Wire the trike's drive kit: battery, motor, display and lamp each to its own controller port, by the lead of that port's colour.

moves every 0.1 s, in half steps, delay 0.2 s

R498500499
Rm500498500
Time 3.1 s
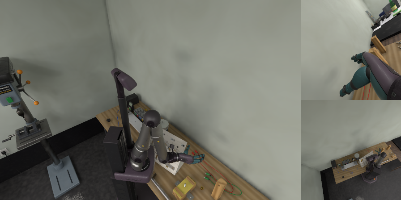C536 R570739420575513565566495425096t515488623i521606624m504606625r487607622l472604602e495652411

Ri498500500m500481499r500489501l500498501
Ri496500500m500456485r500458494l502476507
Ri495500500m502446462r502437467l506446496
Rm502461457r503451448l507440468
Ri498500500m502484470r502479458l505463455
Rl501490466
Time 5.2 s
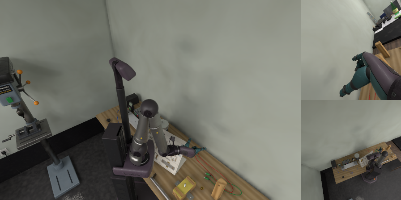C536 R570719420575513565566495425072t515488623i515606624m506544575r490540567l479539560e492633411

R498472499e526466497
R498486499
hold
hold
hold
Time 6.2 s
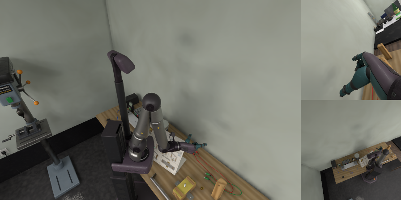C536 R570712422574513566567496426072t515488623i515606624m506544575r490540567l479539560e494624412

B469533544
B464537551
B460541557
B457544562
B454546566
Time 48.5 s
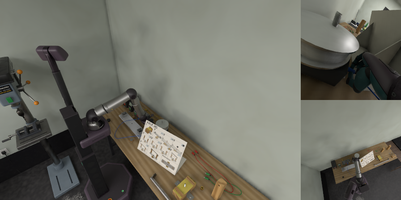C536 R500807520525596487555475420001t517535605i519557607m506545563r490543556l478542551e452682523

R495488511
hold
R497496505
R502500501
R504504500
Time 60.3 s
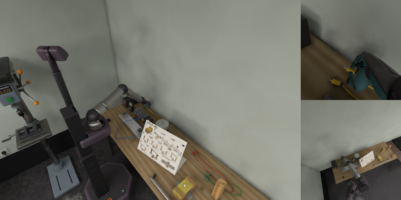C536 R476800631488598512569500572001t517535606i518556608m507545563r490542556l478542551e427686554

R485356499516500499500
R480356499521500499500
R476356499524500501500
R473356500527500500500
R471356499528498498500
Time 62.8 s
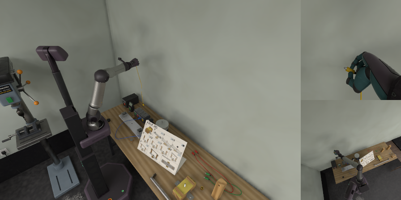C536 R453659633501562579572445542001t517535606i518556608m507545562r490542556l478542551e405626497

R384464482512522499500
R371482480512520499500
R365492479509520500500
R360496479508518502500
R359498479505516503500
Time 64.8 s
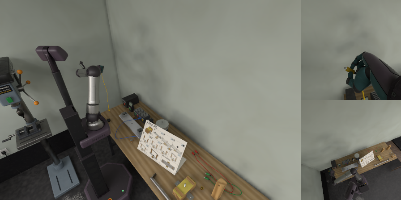C536 R367668623523553582589456504001t517535606i518556608m507545562r490542556l478542551e388627517

R497518496
hold
hold
R500500496
hold
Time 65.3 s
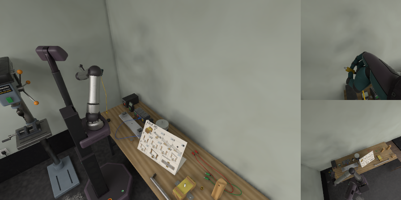C536 R365676622523553582590457503001t517535606i518556608m507545562r490542556l478542551e388629522

hold
hold
hold
hold
R502498496
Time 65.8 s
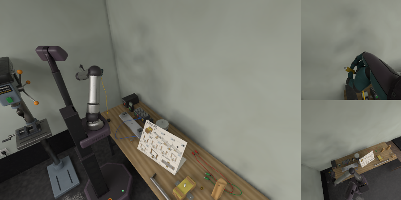C536 R365676622523553581590457503001t517535606i518556608m507545562r490542556l478542551e388629522

hold
hold
hold
hold
hold
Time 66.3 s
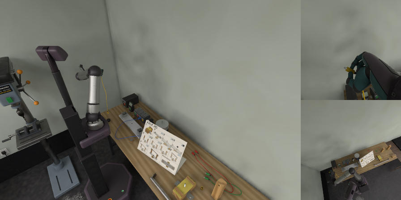C536 R365676622523553581590457503001t517535606i518556608m507545562r490542556l478542551e388629522

hold
hold
hold
hold
hold
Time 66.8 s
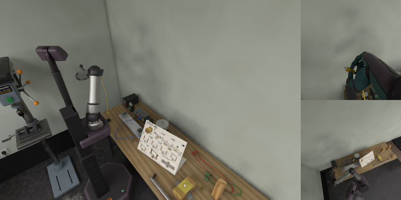C536 R365676622523553581590457503001t517535606i518556608m507545562r490542556l478542551e388629522

hold
hold
hold
hold
hold
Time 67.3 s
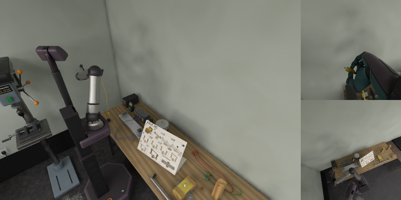C536 R365676622523553581590457503001t517535606i518556608m507545562r490542556l478542551e388629522

hold
hold
hold
hold
hold
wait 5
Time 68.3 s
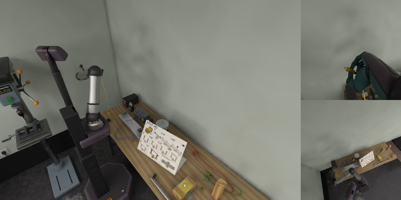C536 R365676622523553581590457503001t517535606i518556608m507545562r490542556l478542551e388629522

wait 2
R507508490499504502500
R517520484499508506500
R536544473496516512500
R552564463496524516500
R564584454496530518500
R569596447497530519500
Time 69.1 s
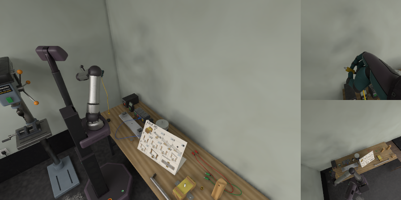C536 R366678621523554581591459501001t517535606i518556608m507545562r490542556l478542551e389629522

R569602443497530519500
R568604440500528518500
R567606437501526516500
R564606436504524515500
R562606435504522513500
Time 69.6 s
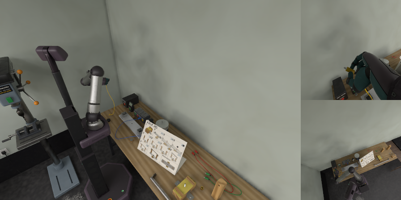C536 R381698610532560574594472482001t517535606i518556608m507545562r490542556l478542551e392631525

R561606432503522513500e531530536
R563606433501524512500
R564606431501524512500
R562604430501526512500
R562604430501526512500
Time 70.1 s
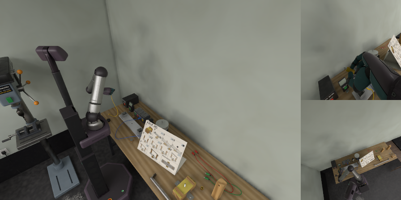C536 R394720598538561569592481466001t517535606i518556608m507545562r490542556l478542551e398635530

R563602428498528513500
R563602428498528513500
R563600428498530513500
R563600428497530514500
R565600432495530515500e558560527
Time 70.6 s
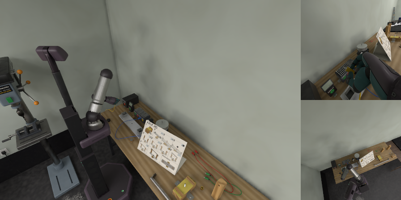C536 R407742584545564562586489450001t517535606i518556608m507545562r490542556l478542551e405644539

R569598438494528517500
R572598446493526519500
R576596455494524521500
R580594466492522525500
R585592473490520529500
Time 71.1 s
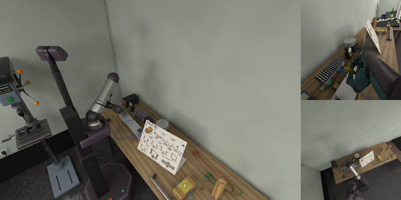C536 R421763571549571550575496434001t517535606i518556608m507545562r490542556l478542551e416656544

R590592485490516533500
R594590491488512537500
R598590500488510541500
R601588508487506543500
R603588513487504545500e579558441
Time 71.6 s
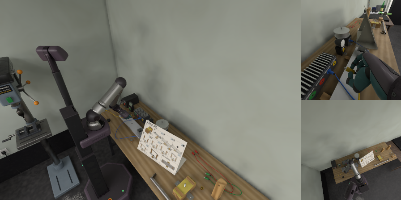C536 R438783566539583539565505424001t517535606i518556608m507545562r490542556l478542551e431664539

R597584515487502545500
R576570513487502540500
R552552508487500531500
R525530504492498521500
hold
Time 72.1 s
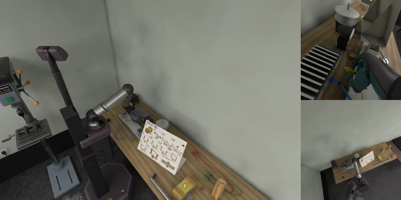C536 R457801569514595529558516420001t518535606i518556608m507545562r490542556l478542551e446676528

hold
hold
R498500499
hold
hold
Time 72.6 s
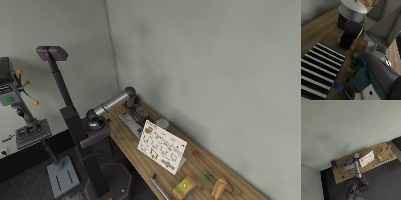C536 R460805569505597525557518420001t518535606i518556608m507545562r490542556l478542551e449680526

Rt502523486i505477483r499501499
R498500499
hold
hold
hold
R505498503499500497500
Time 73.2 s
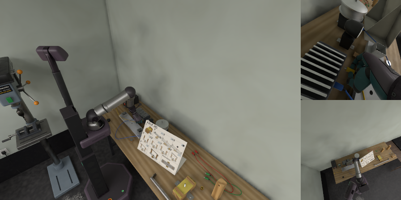C536 R460806569505597525558518420001t517535606i519556609m507545562r490543556l478542551e449680527

R510498507
R512500508
R513504506
R510506503
R507506499
R502498501
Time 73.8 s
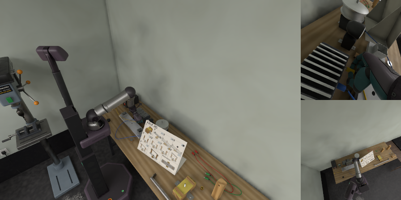C536 R461806571506597525558517420001t517535606i519556609m507545562r490543556l478542551e449681528

R501490503
R500484504
R497484505
hold
R498492504
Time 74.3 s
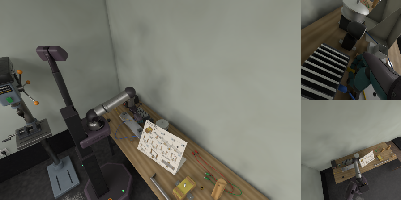C536 R462806571506597525558517420001t516535606i519557609m507545562r490543556l478542551e449681528

R501498503
R503504504
R505504507
R506502510
R506498514
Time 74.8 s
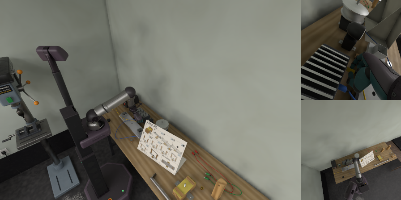C536 R462805571506597524557517420000t516536606i519557609m507545562r490543556l478542551e449681528

R508494520
R506494523
R507496526
R508500524
R510504521
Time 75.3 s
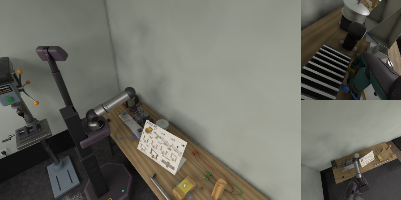C536 R463805572506597524557517419000t516536606i518557609m507545562r490543556l478542551e449682528

R513502515
R515498514
R514492516
R510490521
R508492524
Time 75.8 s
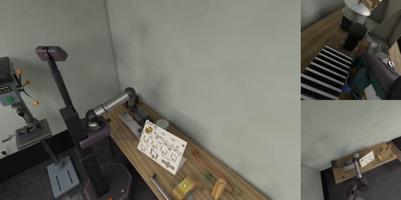C536 R464806573506597524557517419000t515537605i518558609m507545562r490543556l478542551e449682528

R506496523
R504498515
R500500504
R496500496
R493500492
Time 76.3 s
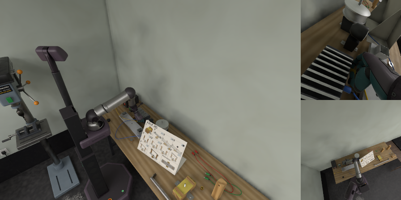C536 R464805573506597524557517419000t513537605i518558609m507545562r490543556l478542551e449682529

R493500492
hold
hold
hold
R496498498t503517489i503481487
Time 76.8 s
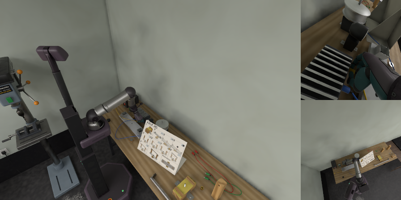C536 R464805573506597525558517420000t516536606i519558609m507545562r490543556l478542551e449681528

R498498499t501506497i501493497
Rt500499500i500501500
Rt500497500i499503500
Rt500495500i499504499
Rt501492500i499507498m500499505r500498504l501498504
Rt501495500i499506498m500498507r500499504l500499503
Rt501499500i499503499m500498507r500498507l501498506
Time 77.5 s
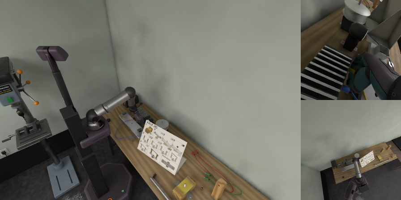C536 R463805573506597525558517420004t516534606i518561610m507545562r490543556l478542551e449681528

R500494496i500499500m500500506r500499504l500499503
R500486496m500500505r500500503l500500503
R496472494r500500502l500500502
R490458493501498498500r500500502
R474450503505492494500r500500502
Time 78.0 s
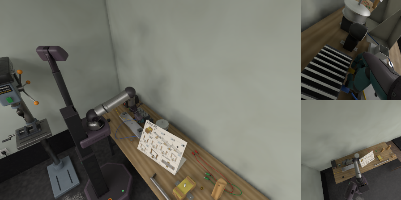C536 R463805572506597525558517420011t517529606i517566608m507543572r490541563l478539557e449681528

R453450517510484489500r500500502l501500501
R432456538514476485500
R415464554519470480500
R406470563521466479500
R404474566522462482500
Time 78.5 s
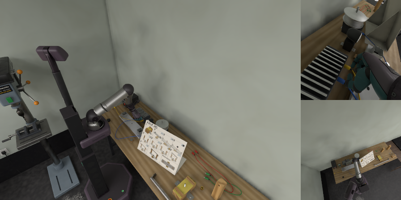C536 R459797574508596528562517424010t517529606i518565608m507543574r490541566l478539559e445672528

R408476563521460484500e461490543
R414476560521460486500
R422478557519458489500
R428478555516456490500
R433480554514454494500
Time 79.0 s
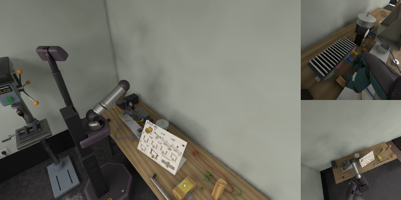C536 R439790588511589545583517447010t517529606i518565608m507543574r490541566l479539559e436669537

R439482550512454495500
R445482547509452496500
R449482544507452495500
R451484545507452495500
R451484545506452496500
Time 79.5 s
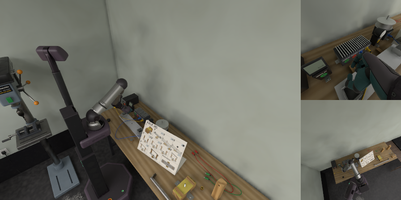C536 R425787600499584555596516477010t517529606i518565608m507543574r490541566l479539559e431667541

R451486545504452496500
R450490547502452496500
R448496546500452496500
R447500547498454495500
R445506548495456493500e485510521
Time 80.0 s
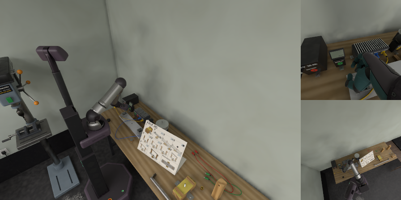C536 R414784610483582554598513511010t517529606i518565608m507543574r490541566l479539559e429666542

R443510552491458491500
R440516553487458489500
R437522554485460486500
R436528553484462483500
R433532554481464479500
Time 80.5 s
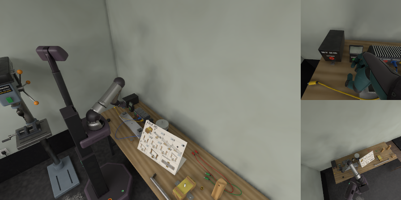C536 R403786620472586543591510541010t517529606i518565608m507543574r490541566l479539559e424667547

R430538555480466477500
R427542557479466474500
R425548556479468471500
R427550557478470469500
R435552550479474471500
